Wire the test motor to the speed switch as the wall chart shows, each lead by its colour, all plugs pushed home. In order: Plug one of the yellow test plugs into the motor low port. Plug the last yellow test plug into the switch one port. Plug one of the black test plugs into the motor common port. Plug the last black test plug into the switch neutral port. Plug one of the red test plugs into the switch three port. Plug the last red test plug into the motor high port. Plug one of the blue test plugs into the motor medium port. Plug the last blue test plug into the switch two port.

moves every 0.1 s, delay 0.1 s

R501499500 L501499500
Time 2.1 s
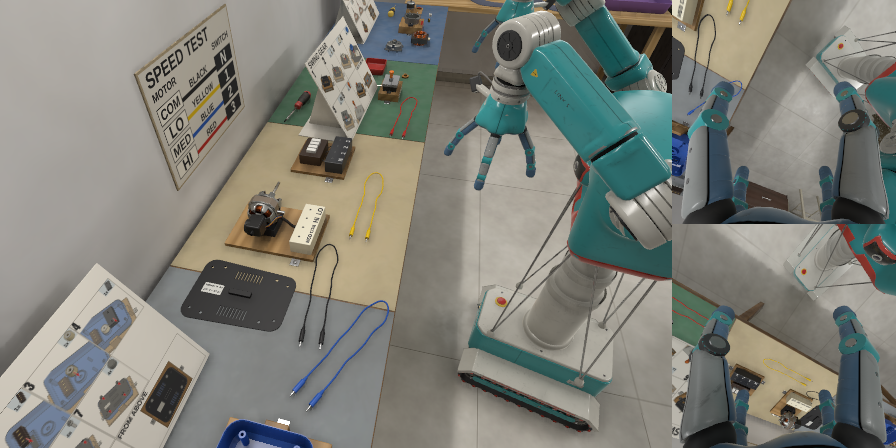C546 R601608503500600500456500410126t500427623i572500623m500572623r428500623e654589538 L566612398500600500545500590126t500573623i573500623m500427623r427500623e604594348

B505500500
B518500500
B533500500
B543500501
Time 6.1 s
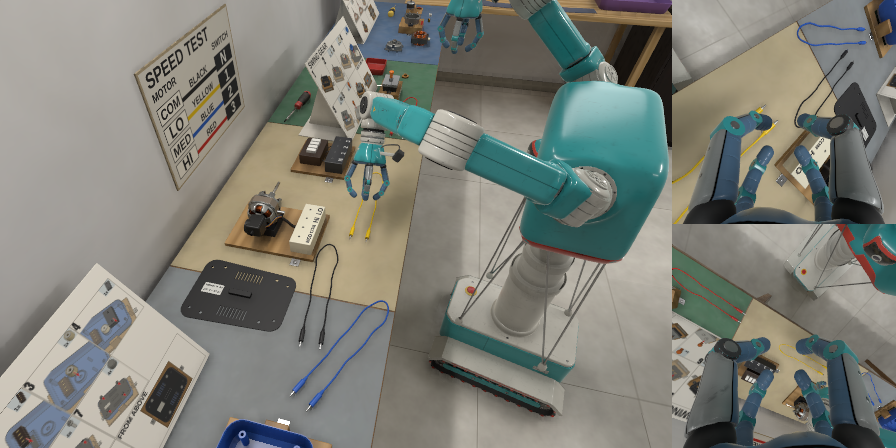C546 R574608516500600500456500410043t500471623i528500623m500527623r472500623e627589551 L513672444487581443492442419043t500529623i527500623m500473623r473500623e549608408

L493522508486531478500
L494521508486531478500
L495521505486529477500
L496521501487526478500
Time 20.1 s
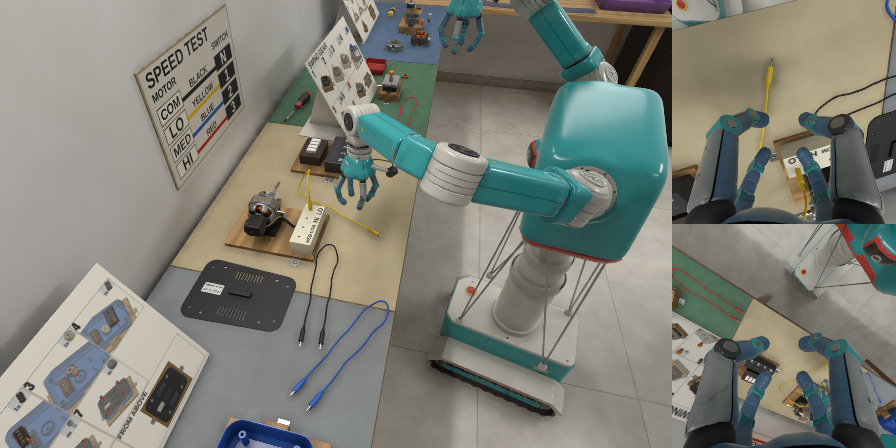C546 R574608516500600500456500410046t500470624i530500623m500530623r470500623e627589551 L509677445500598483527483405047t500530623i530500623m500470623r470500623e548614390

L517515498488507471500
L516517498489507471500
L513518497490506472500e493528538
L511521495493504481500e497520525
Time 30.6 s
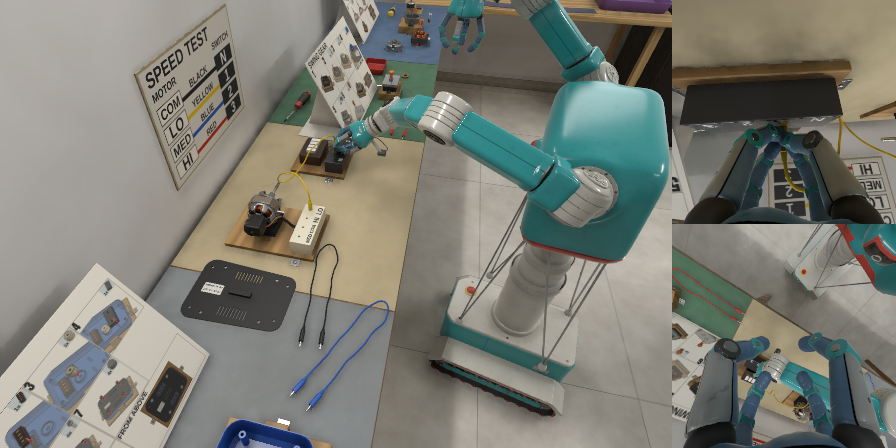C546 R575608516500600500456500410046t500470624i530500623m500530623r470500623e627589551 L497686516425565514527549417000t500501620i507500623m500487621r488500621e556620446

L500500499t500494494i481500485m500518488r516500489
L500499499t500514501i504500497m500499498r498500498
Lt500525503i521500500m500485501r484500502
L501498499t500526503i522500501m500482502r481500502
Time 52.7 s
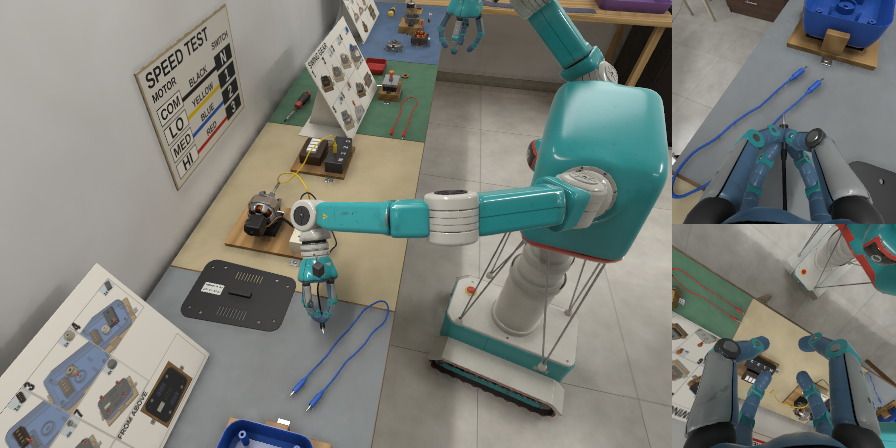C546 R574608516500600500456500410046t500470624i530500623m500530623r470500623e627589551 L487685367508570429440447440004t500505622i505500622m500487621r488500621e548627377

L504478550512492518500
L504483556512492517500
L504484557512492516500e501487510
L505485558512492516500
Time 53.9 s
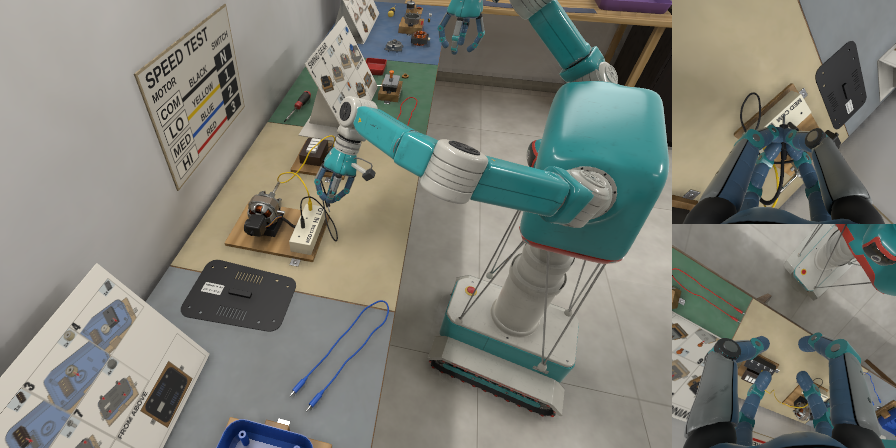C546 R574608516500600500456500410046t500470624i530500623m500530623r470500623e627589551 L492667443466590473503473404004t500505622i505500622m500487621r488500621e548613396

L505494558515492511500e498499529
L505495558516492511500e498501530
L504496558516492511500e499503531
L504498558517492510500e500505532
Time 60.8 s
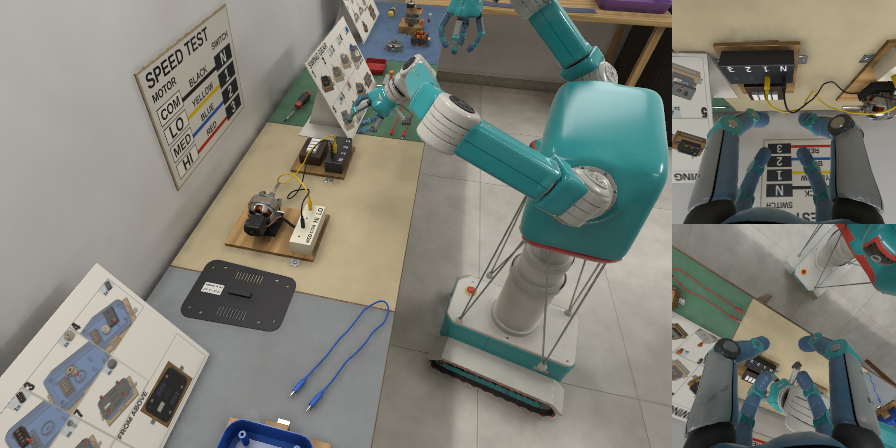C546 R574608516500600500456500410046t500470624i530500623m500530623r470500623e627589551 L512654504432572516532548418047t500530623i530500623m500469623r470500623e551609422

hold
hold
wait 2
B502500504
B507500514
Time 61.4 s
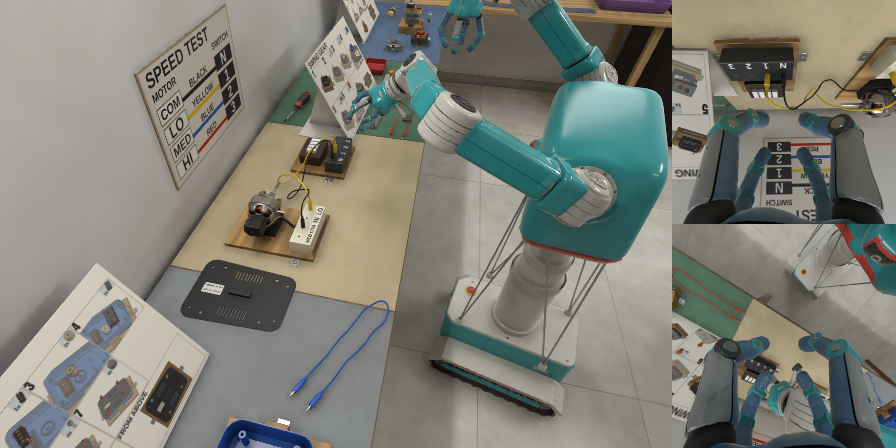C546 R574608516500600500456500410046t500470624i530500623m500530623r470500623e627589551 L512653504432572516532548418047t500530623i530500623m500469623r470500623e551608422

B514500530
R499499498 L499499498 B521502545
B526503555
B530505558
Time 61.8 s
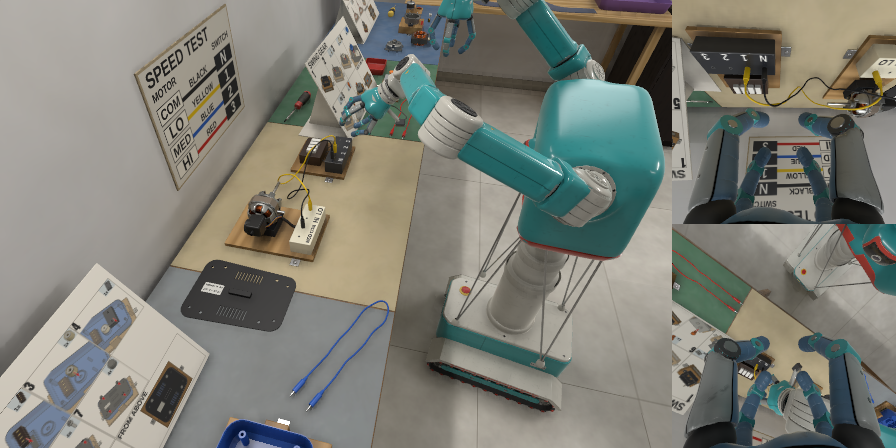C546 R565608511500600500464500407046t500470624i530500623m500530623r470500623e614589551 L504653493431572510539548421047t500530623i530500623m500469623r470500623e550608416

B533507555
B534509550
B532511545
B529513537
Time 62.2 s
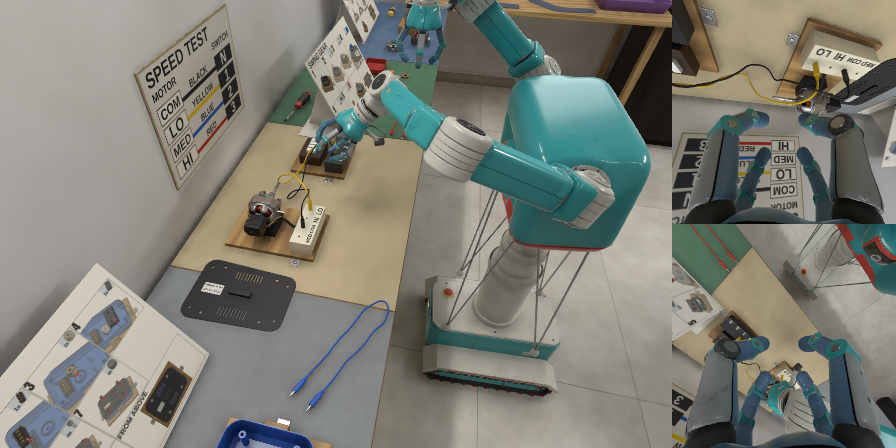C546 R543608495500600500486500401046t500470624i530500623m500530623r470500623e583589544 L488653463431572494556548432047t500530623i530500623m500469623r470500623e551608398

B524515524
B517517511
R503498502 L502497502 B510518497
R504497501 L503496502
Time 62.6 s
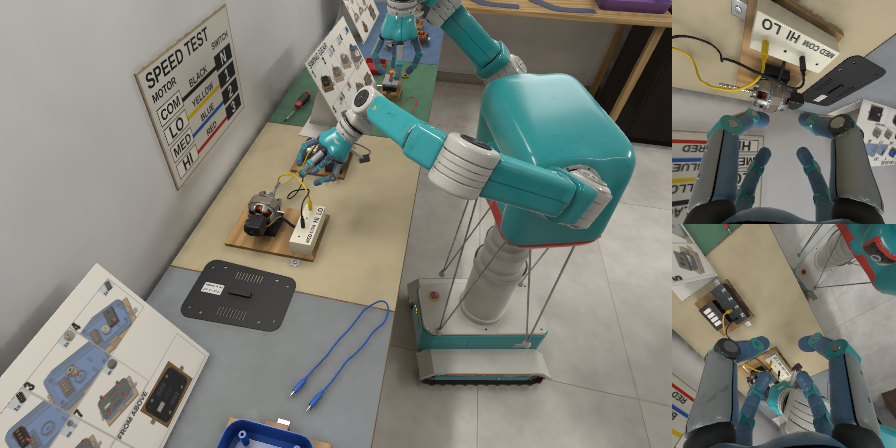C546 R530608482500600500500500400046t500470624i530500623m500530623r470500623e562589537 L479654443433572484565548441047t500530623i530500623m500469623r470500623e552608388

hold
hold
hold
hold
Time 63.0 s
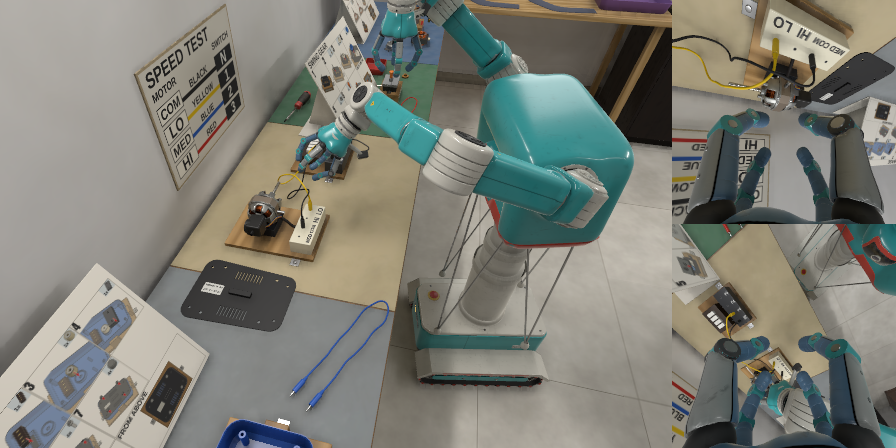C546 R531608485500600500497500400046t500470624i530500623m500530623r470500623e564589539 L479653448432572486563548439047t500530623i530500623m500469623r470500623e549608391

L501499500
hold
hold
hold
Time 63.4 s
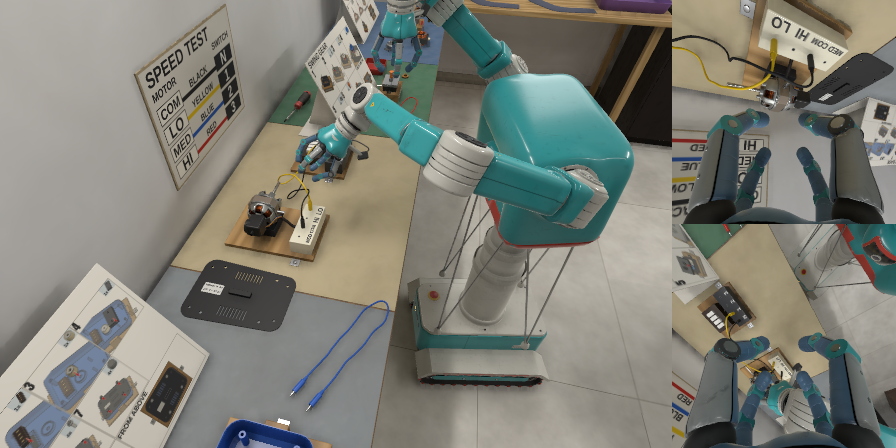C546 R530608485500600500498500400046t500470624i530500623m500530623r470500623e564589539 L479653447432572486563548439047t500530623i530500623m500469623r470500623e549608390

hold
R503512515498508501500e502498529 B500500500
R506526531496517501500e504501556
R511532542494522501500e506507566
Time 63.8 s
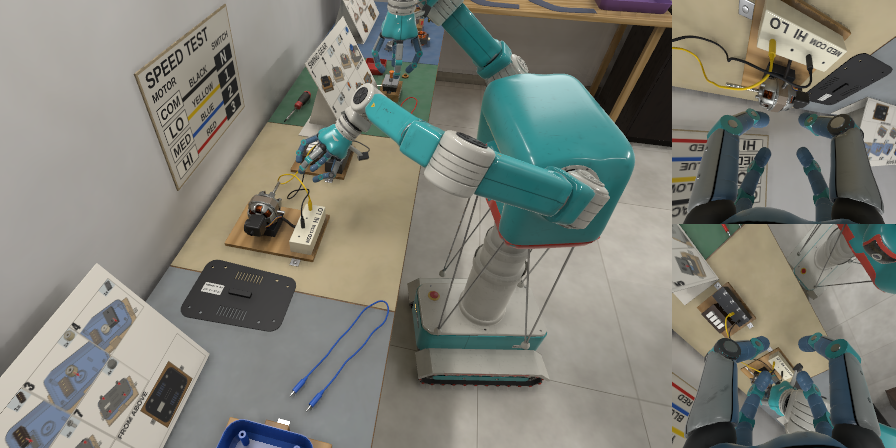C546 R532612488499600499490498401046t500470624i530500623m500530623r470500623e565589550 L480653446432572485564548440047t500530623i530500623m500469623r470500623e551608390

R507534544493525500500e509512565 L500499503
R506535543493527499500e514515561
R510532543492528499500e516519558 L501498501
R511531542492529498500
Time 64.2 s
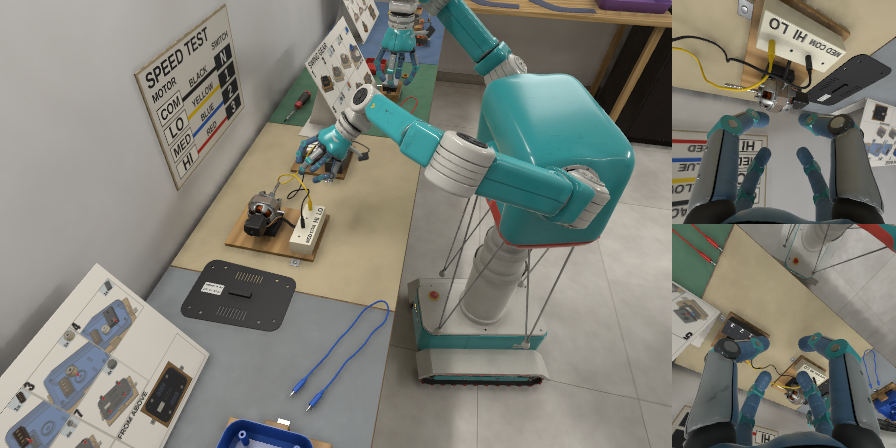C546 R534626505497599490458490410046t500470624i530500623m500530623r470500623e568593571 L479654447432572485564547439047t500530623i530500623m500469623r470500623e550608390

R509531541491529497500
R507531539491530496500
R508530539491530496500 L501498499
R508530538490530495500
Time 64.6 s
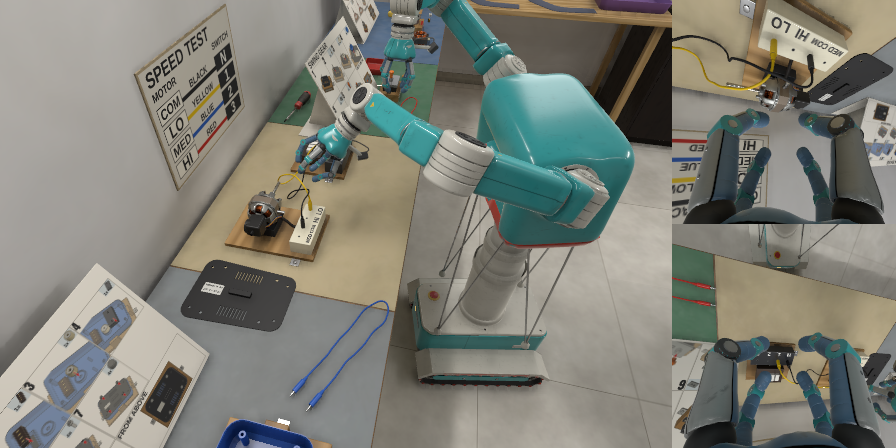C546 R538640523494598479423482439046t500470624i530500623m500530623r470500623e579602593 L479653447432572486564548439047t500530623i530500623m500469623r470500623e549608391

R507530539489530494500 L502498499
R506530538489530492500 L501499499
R507530537489531491500
R507529535489531490500
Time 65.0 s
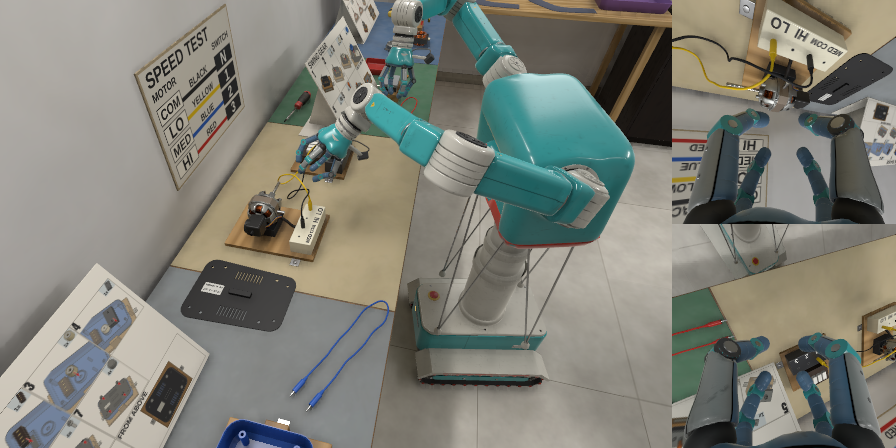C546 R540654539490594467403484483046t500470624i530500623m500530623r470500623e595612609 L479653447432572486563548439047t500530623i530500623m500469623r470500623e549608390

R507529535488530489500
R507529535488530489500
R507529533487531488500
R506529531486531486500
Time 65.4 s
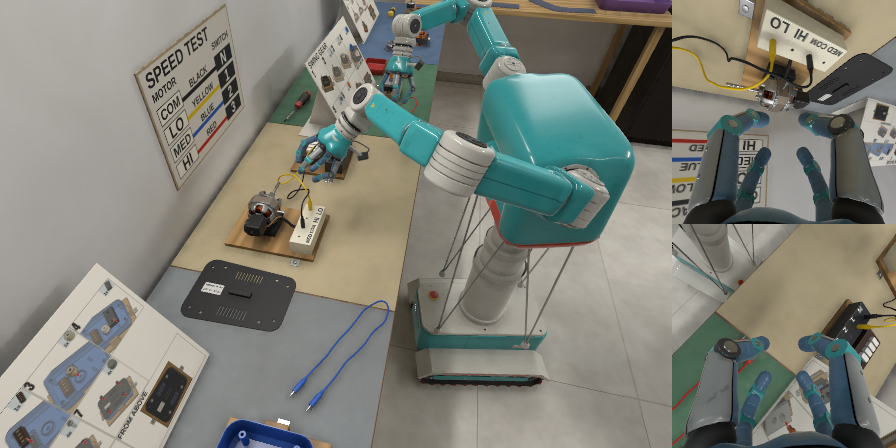C546 R544669556486588455407504536046t500470624i530500623m500530623r470500623e615620616 L479653447432572486563548439047t500530623i530500623m500469623r470500623e549608390

R505529528486530484500
R504529523486530483500
R503528516486528483500
R501527505490518489500
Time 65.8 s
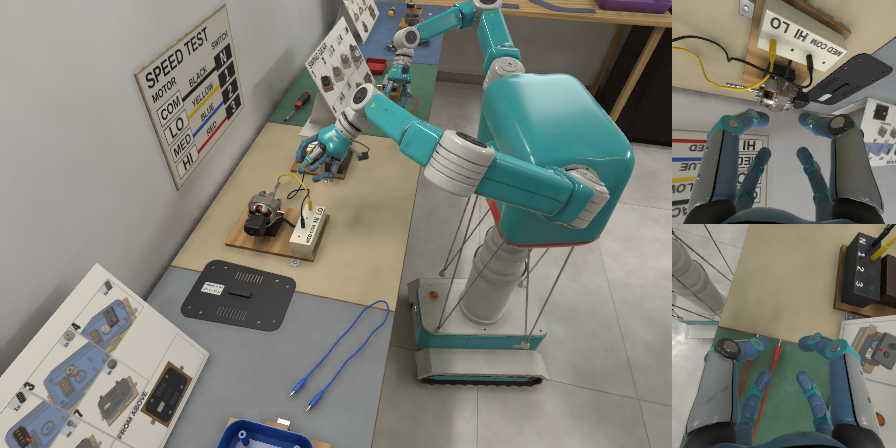C546 R545681566483581444432531566046t500470624i530500623m500530623r470500623e621622617 L479653447432572486563548439047t500530623i530500623m500469623r470500623e549608390

R499524496496508495500
R499514495
hold
R501499500
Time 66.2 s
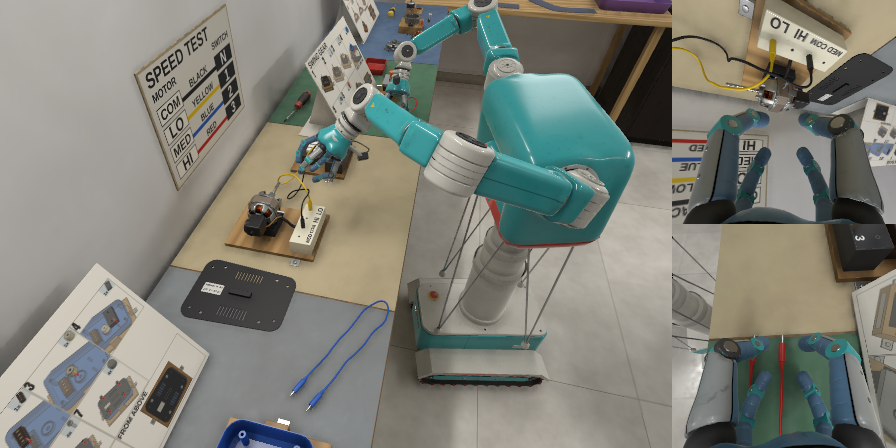C546 R545691566482578440449545573046t500470624i530500623m500530623r470500623e619623617 L479653447432572486563548439047t500530623i530500623m500469623r470500623e549608390

hold
R501499499t500505500i496500500m500496500r504500500
R501505493500501500500t500506500i495500500m500495500r505500500
R500512488t500506500i495500500m500495500r505500500
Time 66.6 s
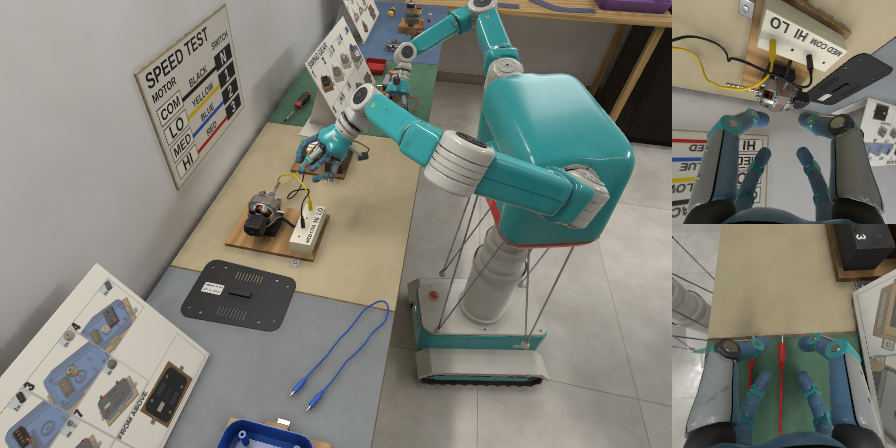C546 R545692566482578440448544574043t500472624i528500623m500528623r472500623e618623617 L479653447432572486563548439047t500530623i530500623m500469623r470500623e549608390

R500513491500501500500t500503499i496500499m500496499r504500499
R500511495t500508497i488500496m500488496r512500496
R501508498t500501500i499500500m500499500r501500500
R501506500t500499501i501500501r499500501
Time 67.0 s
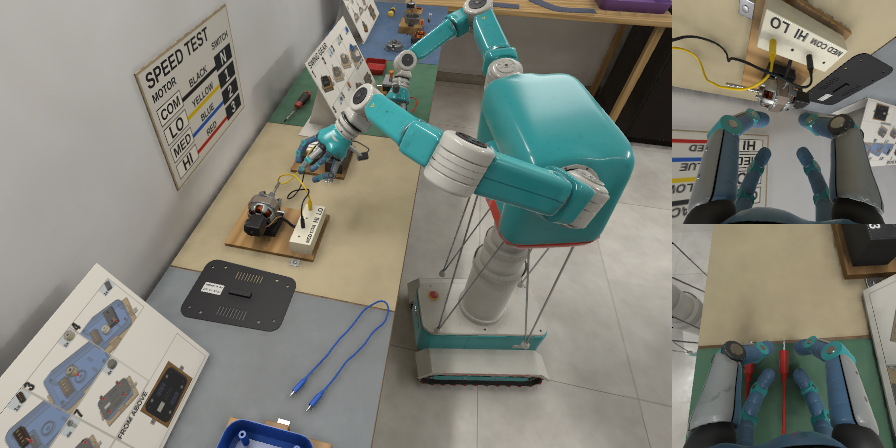C546 R545698562481578441449544574027t500480622i520500621m500520621r480500621e615624617 L479653447432572486563548439047t500530623i530500623m500469623r470500623e549608390

R500502500
hold
Rt500499500
R501498500
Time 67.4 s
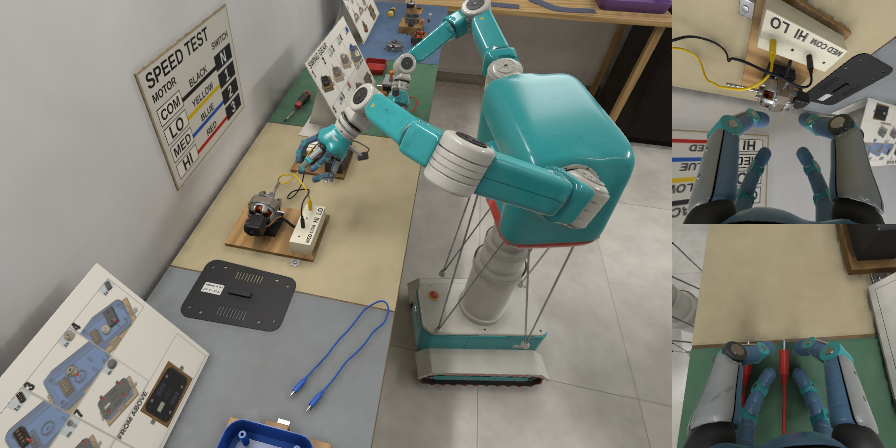C546 R545699562481578441449544574033t500477623i523500623m500523623r477500623e614624617 L479653447432572486563548439047t500530623i530500623m500469623r470500623e549608390

hold
R501500500
R501502500
hold
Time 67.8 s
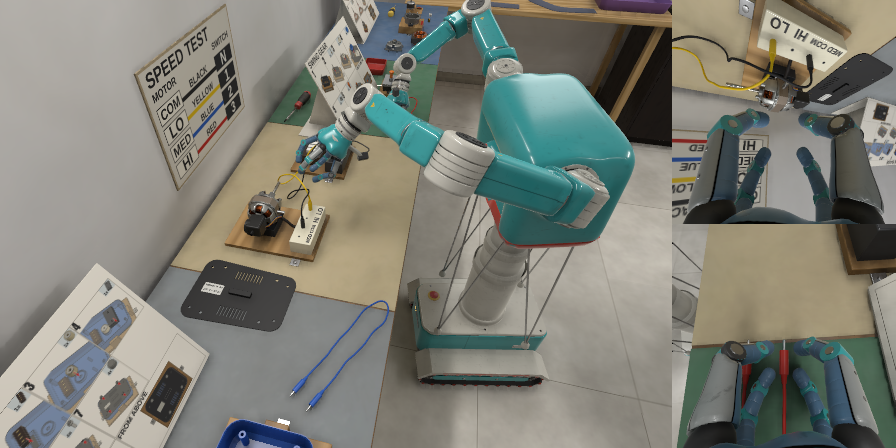C546 R545699562481578441449544574033t500476623i523500623m500523623r477500623e614624617 L479653447432572486563548439047t500530623i530500623m500469623r470500623e549608390

hold
R501502500t500505500i496500500m500497501r503500501
R501503500i495500500m500496501r504500501
Rt500505500i495500500r504500501
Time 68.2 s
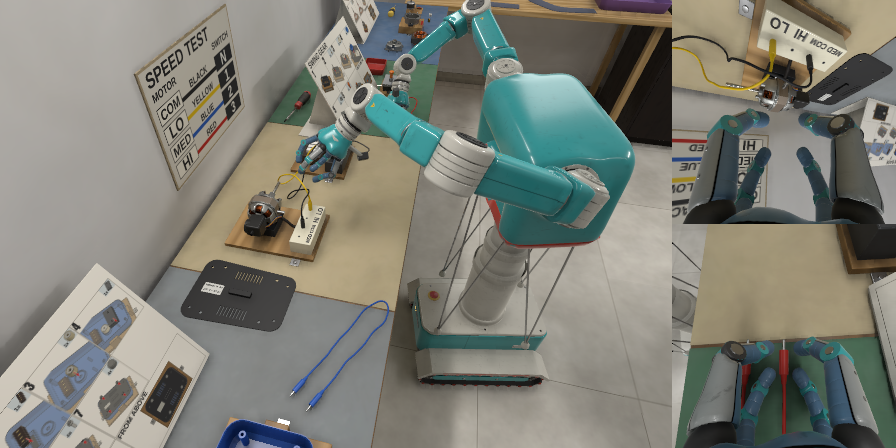C546 R545700562481578441449544574031t500477623i523500623m500522623r478500623e614625617 L479653447432572486563548439047t500530623i530500623m500469623r470500623e549608390

R501504499t500505500i495500500m500496500r505500500
R501504499t500505500i495500500m500496500r505500500
R501504499t500505500i495500500m500496501r504500501
R501504499499500500500t500505500i495500500m500502501r499500501
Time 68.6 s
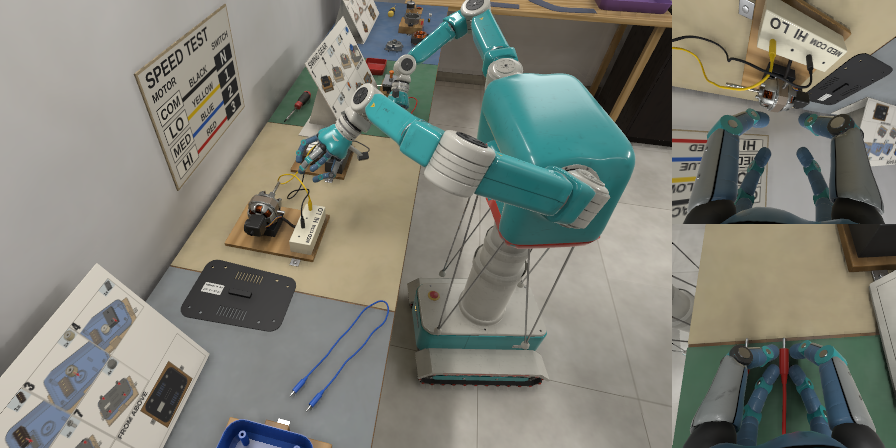C546 R545700563481578441449544574018t500484623i517500623m500516622r485500623e614625617 L479653447432572486563548439047t500530623i530500623m500469623r470500623e549608390

Rt500505500i495500500
Rt500505500i495500500
Rt500505500i494500500
Rt500505500i494500500
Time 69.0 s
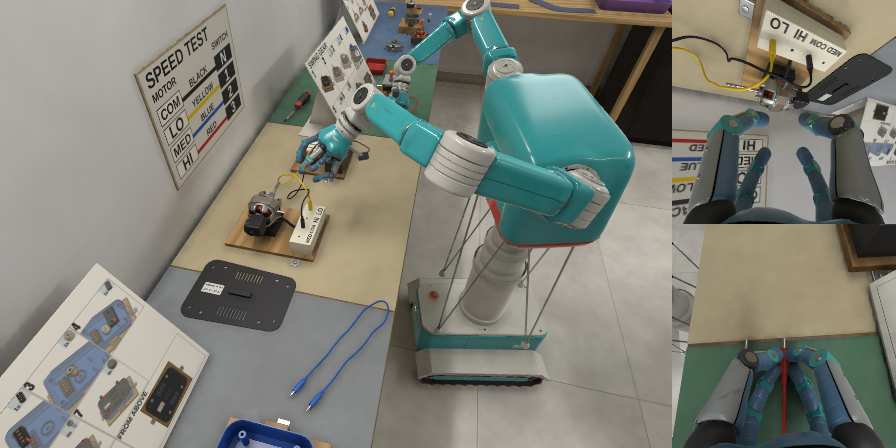C546 R545701563481578441449544574011t500490623i511500624m500515622r486500622e614625618 L479653447432572486563548439047t500530623i530500623m500469623r470500623e549608390

Rt500506500i494500500
Rt500502499i497500498m500501501r500500501
Rt500510493i485500490m500489495r512500494
Rt500517487i474500480m500478487r523500486
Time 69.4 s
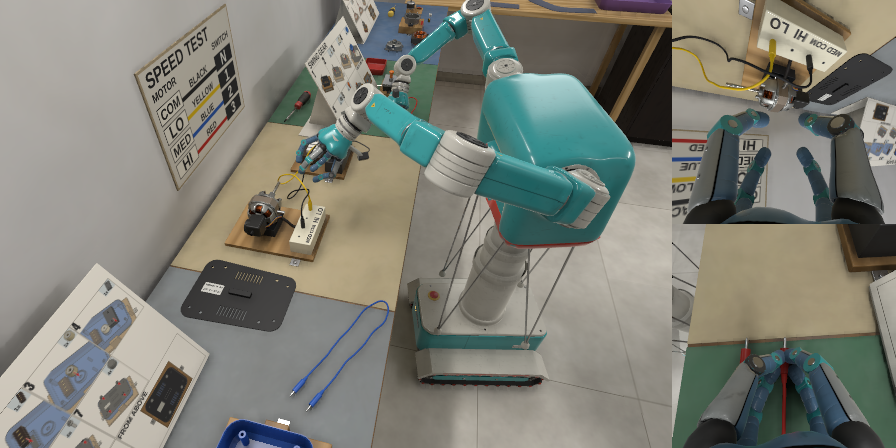C546 R545701563481578440449544574008t500494625i508500625m500515622r486500622e614625618 L479653447432572486563548439047t500530623i530500623m500469623r470500623e549608390

Rt500522482i469500473m500471479r529500478
R502499499t500520484m500473481r528500479
R502494499t500519485r527500480
R501485499i470500474
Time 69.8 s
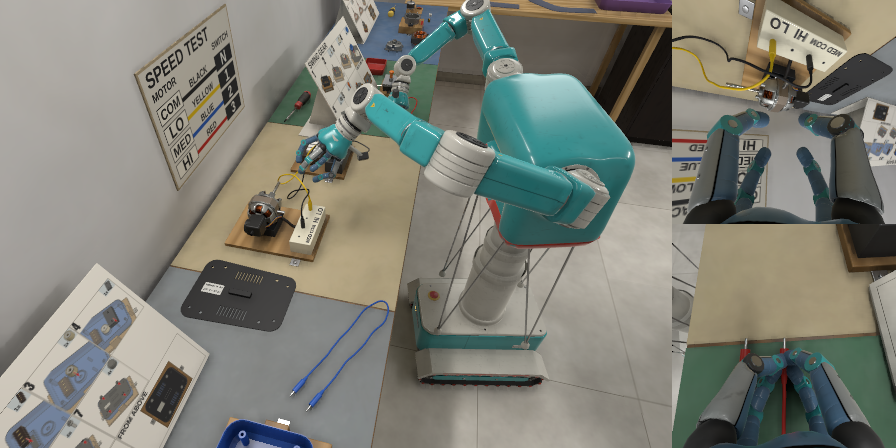C546 R545701562481578440449544574001t500498620i506500623m500513621r488500621e614625618 L479653447432572486563548439047t500530623i530500623m500469623r470500623e549608390

R500477500t500515489i473500478m500477484r524500483
R501472500t500511493i478500484m500482489r519500489
R501471500
R501481500r519500488
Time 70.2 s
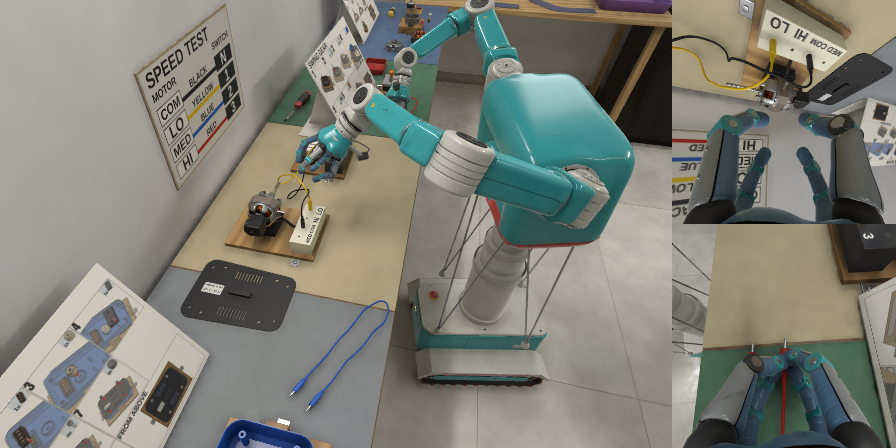C546 R545693562481578440449544574001t500498620i507500623m500513621r488500621e617623617 L479653447432572486563548439047t500530623i530500623m500469623r470500623e549608390

Rt500512492
hold
hold
R496483496507494509500
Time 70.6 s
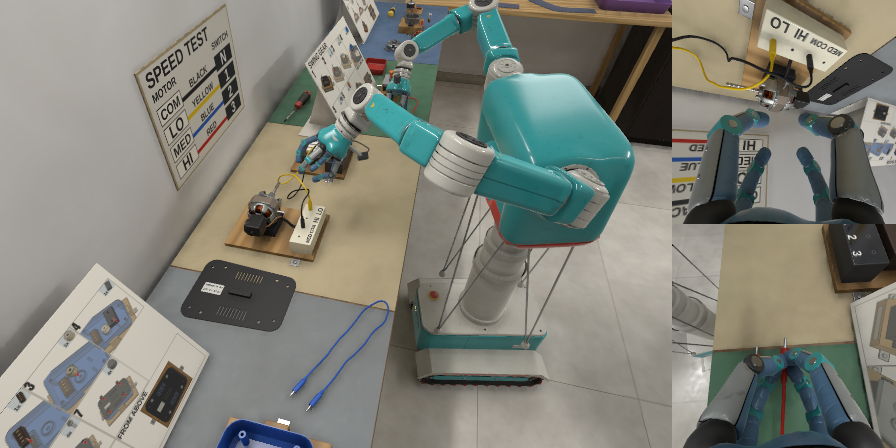C546 R545688562481578440449544574002t500498621i507500623m500513621r488500622e619623617 L479653447432572486563548439047t500530623i530500623m500469623r470500623e549608390

R490469491515487518500
R484466486520483521500
R479471482521482522500
R475476480522481522500
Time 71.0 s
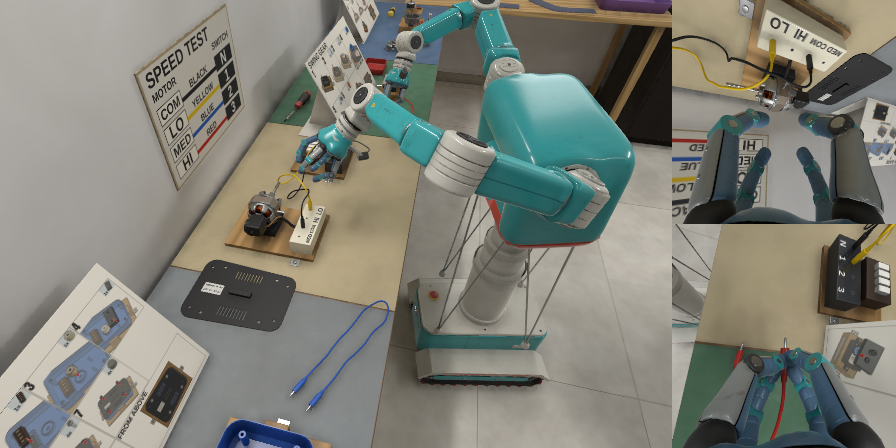C546 R539677558471584454428512568002t500498621i507500623m500513621r488500622e618621617 L479653447432572486563548439047t500530623i530500623m500469623r470500623e549608390

R473479479524481521500
R472481478525481519500
R472484477526481518500e458492487
R472486477527481516500e456489482
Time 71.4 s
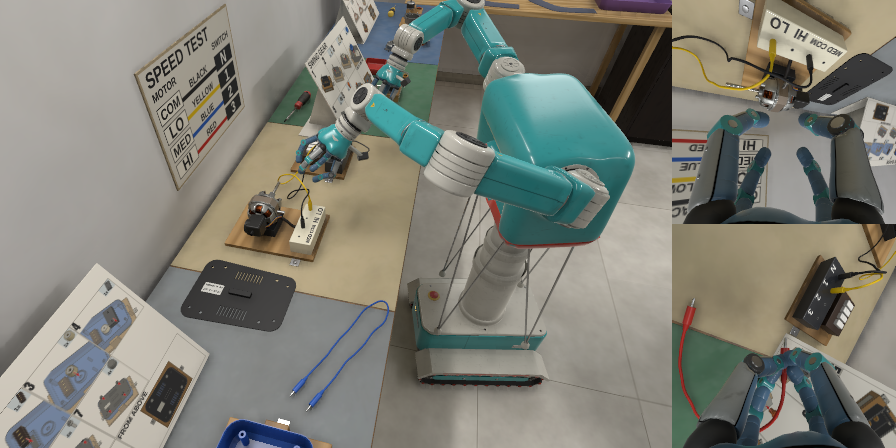C546 R527670550456586475414468541002t500498621i507500623m500513621r488500622e604620614 L479653447432572486563548439047t500530623i530500623m500469623r470500623e549608390

R472488477528481515500
R471492478529481514500
R472495478530481512500t500513491i476500482m500480487r520500486 L501498500
R474498478531482511500t500512492i477500484m500481489r519500488
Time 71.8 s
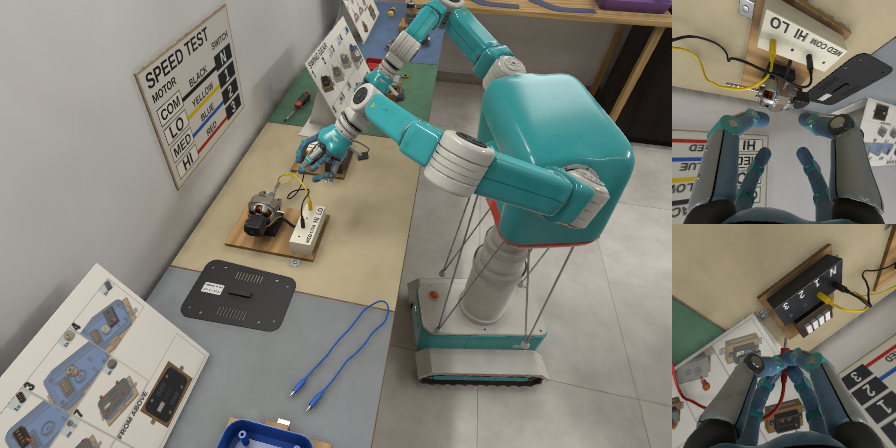C546 R513666541442581496419442495002t500498621i507500623m500513621r488500622e584616605 L479653447432572486563548439047t500530623i530500623m500469623r470500623e549608390

R476503480532483510500
R481510484531484508500
R487517489527487506500e474502473
R494524494517492504500e482506483
